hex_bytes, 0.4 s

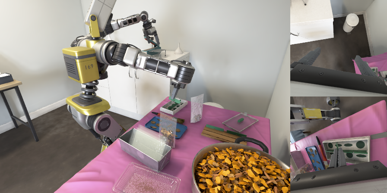R 161 458 955, -37 89 -26, 55 44 71, 2. L 62 172 1394, 33 91 23, 57 0 -82, 110. Base. Camera 520, -1 42 91, 100 4 0

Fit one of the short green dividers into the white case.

7F282C83F7FF7F67E8FFF800800800800800800000800800800
